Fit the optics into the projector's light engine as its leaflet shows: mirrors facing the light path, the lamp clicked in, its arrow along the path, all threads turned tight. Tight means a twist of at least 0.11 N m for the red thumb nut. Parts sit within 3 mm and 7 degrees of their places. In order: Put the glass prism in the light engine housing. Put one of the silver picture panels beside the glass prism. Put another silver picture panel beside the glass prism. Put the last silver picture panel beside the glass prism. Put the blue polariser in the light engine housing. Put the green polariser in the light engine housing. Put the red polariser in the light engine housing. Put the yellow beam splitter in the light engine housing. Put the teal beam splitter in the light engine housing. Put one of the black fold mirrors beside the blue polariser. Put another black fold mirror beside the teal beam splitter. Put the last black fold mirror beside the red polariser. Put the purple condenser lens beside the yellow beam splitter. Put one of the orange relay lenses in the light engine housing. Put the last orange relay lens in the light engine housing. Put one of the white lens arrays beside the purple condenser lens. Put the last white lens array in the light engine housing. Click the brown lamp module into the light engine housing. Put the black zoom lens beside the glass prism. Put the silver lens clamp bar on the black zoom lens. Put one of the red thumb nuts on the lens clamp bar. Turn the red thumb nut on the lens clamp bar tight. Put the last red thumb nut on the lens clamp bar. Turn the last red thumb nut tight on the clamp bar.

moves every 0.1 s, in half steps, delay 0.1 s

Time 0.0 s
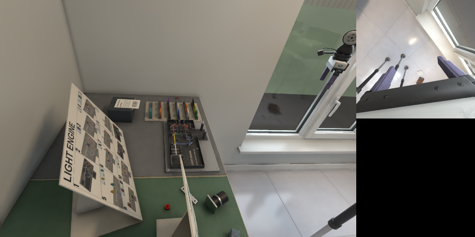C537 R701597476500600499538501593110e755550406

hold
R493500493
R481500479
R462500461e504516502
R445500443e505524504
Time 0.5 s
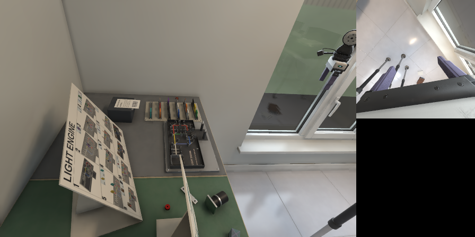C537 R698597473500600500538500593110e756550405

R432502430e501516504
R422502419e494484499
R417500416500500500500e488470501
R416498414e483472507
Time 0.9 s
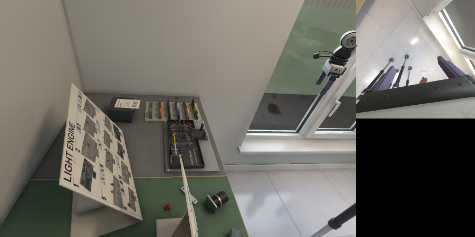C537 R684597459500600500538500592110e756552405

R422500419e480484513
R432502430e478488514
R450500447
R467500464
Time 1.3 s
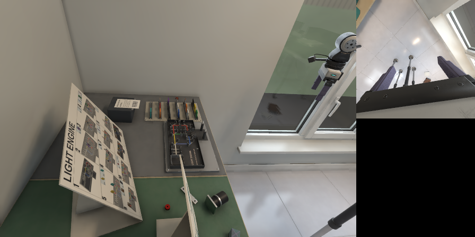C537 R669597443500600500538500593110e752547407

R481500482
hold
hold
hold
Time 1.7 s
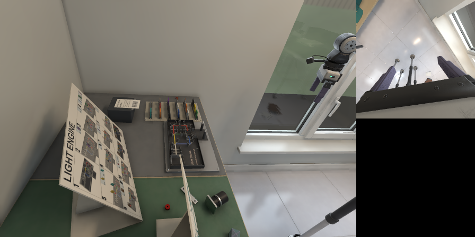C537 R666597440500600500538500592110e750546409

hold
B504497504
B512492510
B521485517
B529480523
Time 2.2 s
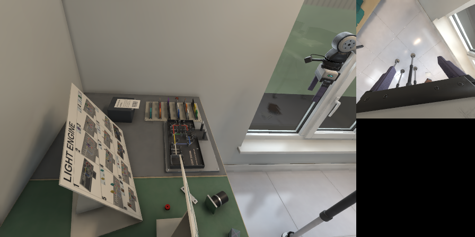C537 R662597441500600500536500593110e748546411

B536475529
R500500500 B542471534
B548468539
B553465543
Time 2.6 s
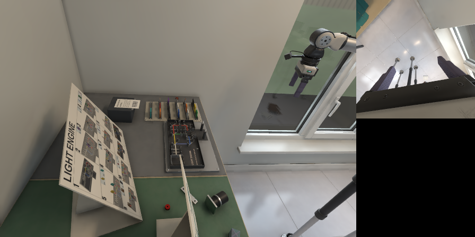C537 R641597448500600500528500596110e731546424

B557463546
B559461548
B560460549
B560460549
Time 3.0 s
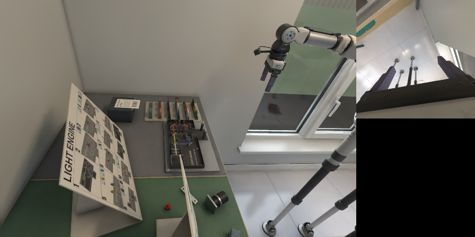C537 R609597456500600500515500599110e702546443

B560461548
B557463547
B554465544
B549467540
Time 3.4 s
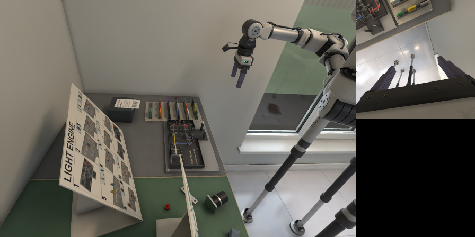C537 R574597459500600500501500600110e668546459

B543470535
B537475530
B530480525
B522485519
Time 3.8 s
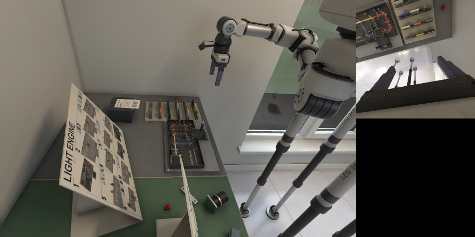C537 R550597458500600500492500600110e641546468

B513490512
B506495505
hold
hold
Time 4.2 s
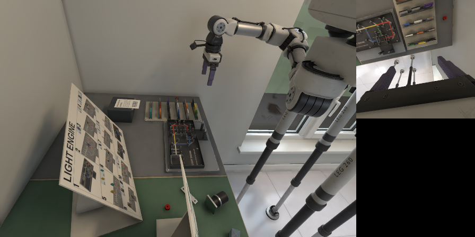C537 R543597457500600500489500599110e631546471

hold
hold
R498500479500496500460
R496500455500490500460
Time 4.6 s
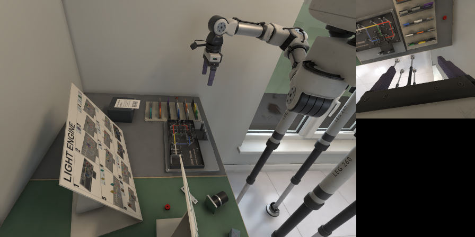C537 R543597457500600500489500599110e631546471

R494500422500482500460e475494502
R490500398500476500500e462486501
R490500380500472500460e448482501
R492500369500470500460e435482500
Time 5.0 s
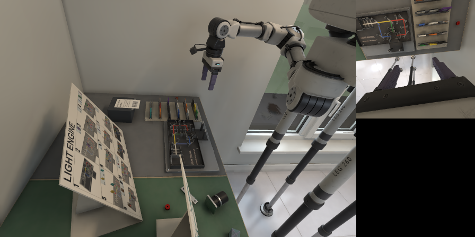C537 R541597440500600500475500597077e627545471

R492500366500470500472e424482498
R494500365497470499500e413480493
R497500365497470499500e396504495
R498500364498470501500e380514489
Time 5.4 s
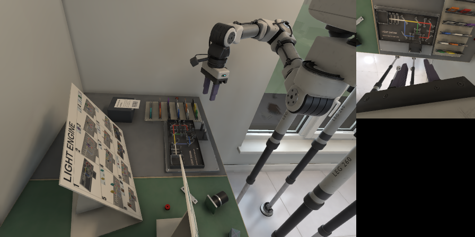C537 R540597413500600500455500589042e611541471

R500500366500468500500e375498475
R500500366499468498500e368496460
R504500365497470499500e363508449
R508500365498470501500
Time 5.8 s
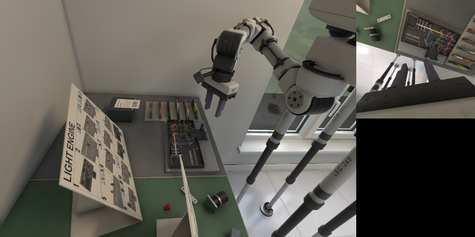C537 R540597385500600500436500577042e586541466

R511498365498470501500e372494419
R516498365500468500500e370506406
R520500367499468498500
R525502368497470499500
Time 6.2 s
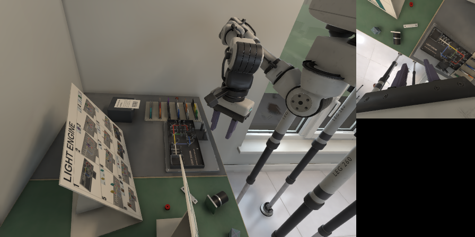C537 R543596357500600501421500561042e558541449

R529508370498470501500e403518375
R531518374498470501500
R529540377500472500500
R526560387498474501500
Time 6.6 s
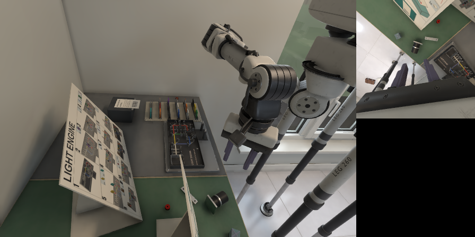C537 R549599331500600500410500543042e538544423

R523584405498478501500
R516602427497484499500e470540419
R508612451497490499500
R504610473498494501500
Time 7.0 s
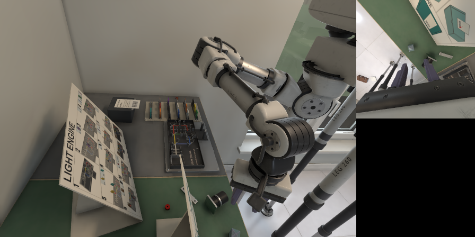C537 R553617313500600500404500530042e529550400

R502590489498496501500
R499562496
R497532499
R498512501
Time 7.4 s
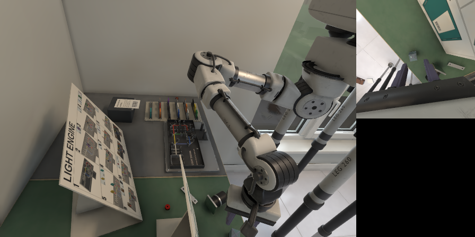C537 R554634310500600500404500527042e526559395

hold
hold
hold
R502514499e500500493
R507530496500502500500e498508487
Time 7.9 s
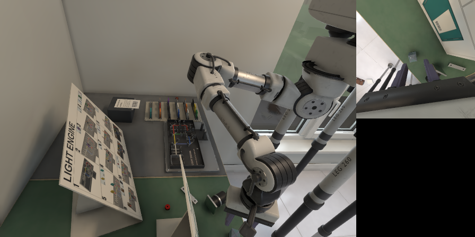C537 R554634310500600499404500527042e526560395

R509546492e497518481
R507552493
R504544495
R502532499
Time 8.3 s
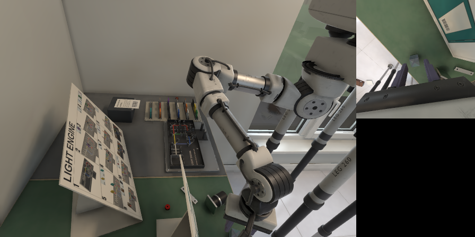C537 R555643309500600500404500528042e525563392

R500518500
R500508500
hold
hold
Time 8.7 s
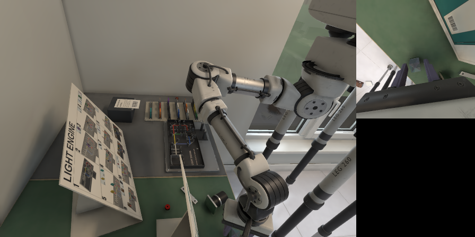C537 R556647309500600500404500528042e525566391

hold
R500500500500500500460
R500500500500500500460
R500500500500500500460
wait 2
R500500500500500500467
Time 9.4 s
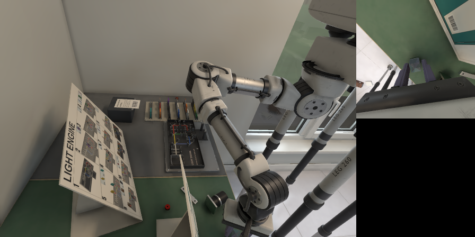C537 R556647309500600499404500528025e525566391

hold
hold
R500488500
R500468500
R501438502
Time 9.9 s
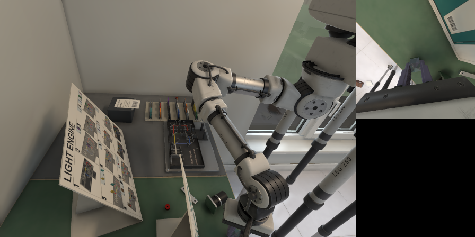C537 R556646309500600499404500528023e525566391

R499406506e508446516
R492402532500498500500
R481422575502492499500
R469454612502488499500e531478630
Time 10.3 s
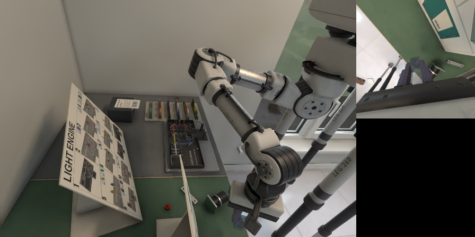C537 R555628313500600499404500527023e526557396

R463482628502486499500e544490646
R462496634502486499500e558502649
R462502634502486499500e572506644
R462502634501486502500
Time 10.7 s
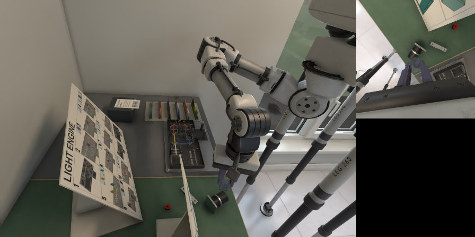C537 R547624339501600499402501517023e535555425

R462502634501486502500
R462500634502486499500e606512617
R462500634502486499500e614508602
R463500635503488501500e616510588
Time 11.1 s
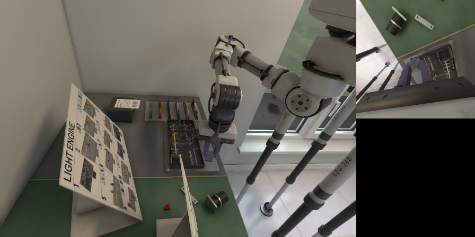C537 R539624366501600499400501507023e555557452

R463500635501488502500e615514572
R462502634500486500500e607514556
R460502632502486499500e598512546
R464512627502486499500e585514534
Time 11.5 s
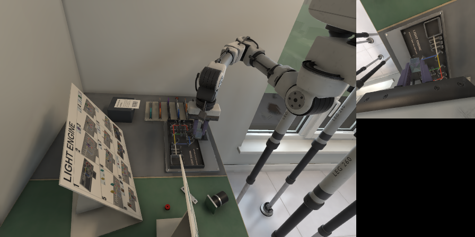C537 R531625394500600499400500498023e579560468

R468528615501488502500
R475542589501490502500
R484548549
R493540519
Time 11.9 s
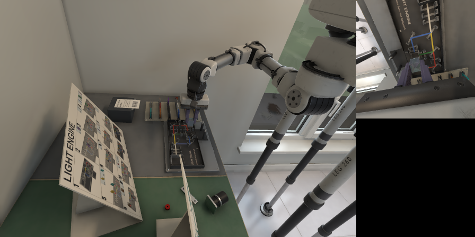C537 R526631415500600499400500490023e594565474

R498522504
hold
hold
hold
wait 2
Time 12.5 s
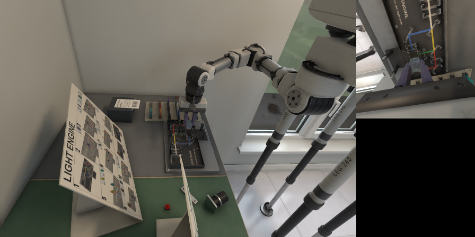C537 R525635416500600500401500490023e594568474

hold
R506514494500498500500
R508530490
R506534491500498500500e494510499
R502530496
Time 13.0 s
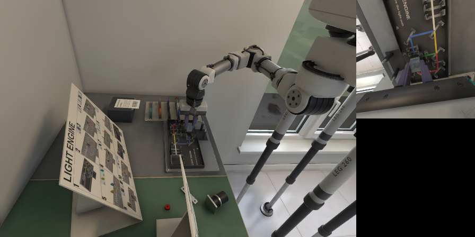C537 R526639415500600500401500489023e594570474

R500524500
R500522500
R500512500
hold
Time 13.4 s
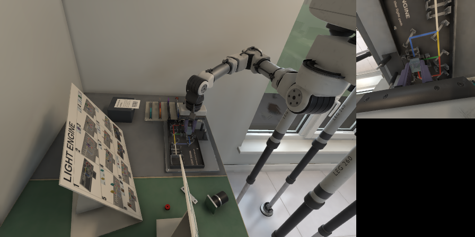C537 R526643414500600500401500489023e593572474

hold
R500504500500500500512
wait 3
R500504500
hold
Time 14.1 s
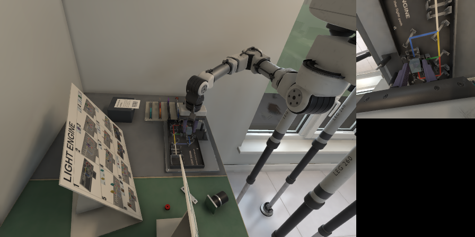C537 R526644414500600499401500488035e593572474

R501488502
R500466500
R498440511500508500500
R492420532500522500500
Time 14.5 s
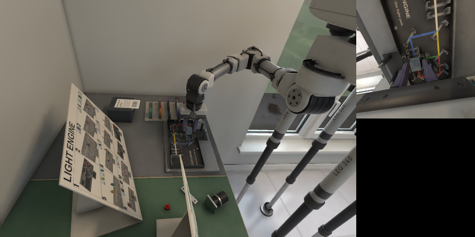C537 R526641414500600500401500489035e594571474

R484430566500548500500e530458502
R473464604499576498500e539474505
R467490630499594498500e537490504
R466500640500600500500e532498505
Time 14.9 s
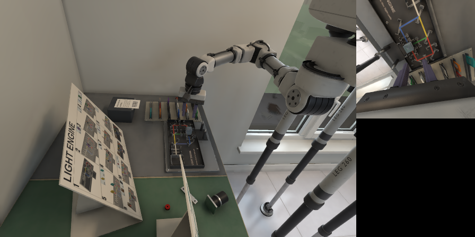C537 R523628427500600500402500520035e600564475

R466500640501600502500e518500502
R465500639501600502500e506502501
R467506635500598500500e493506500
R469516626502592499500e484506498
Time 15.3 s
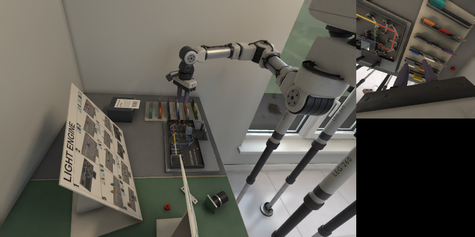C537 R516628455500600499439501579035e604564475

R477530599502572499500e484514498
R486542558503542501500e490522499
R494540523501518502500e496520501
R497524507
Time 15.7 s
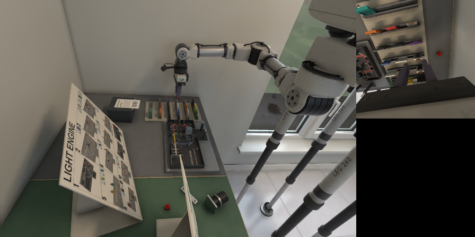C537 R511634476501600499486501599035e601567475

hold
hold
hold
hold
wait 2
